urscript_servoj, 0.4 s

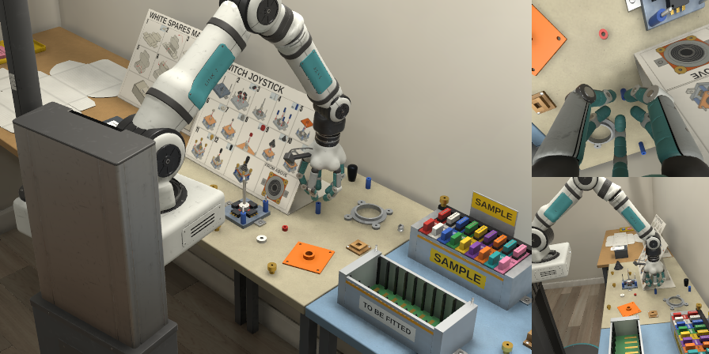R joints 10 44 101 9 36 -23, 591 -67 875, 0 9 -100, 100 10 1, 32, tips 0 -24 146, 22 -8 146, 14 19 146, -14 19 147, -23 -7 147. Torso joints 746. Base. Camera -980 -1042 2034, 69 50 -52, 59 -81 0
servoj([0.1690, 0.7766, 1.7620, 0.1592, 0.6239, -0.3995])
rq_move(203)
set_thumb([0.000, -0.024, 0.146])
set_index([0.022, -0.008, 0.146])
set_middle([0.014, 0.019, 0.146])
set_ring([-0.014, 0.019, 0.147])
set_little([-0.023, -0.007, 0.147])
set_torso([0.746])
set_base([0.000, 0.000, 0.0000])

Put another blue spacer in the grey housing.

servoj([0.1631, 0.8407, 1.7154, 0.1768, 0.6086, -0.5491])
set_index([0.023, -0.008, 0.146])
set_middle([0.015, 0.020, 0.146])
set_little([-0.023, -0.008, 0.147])
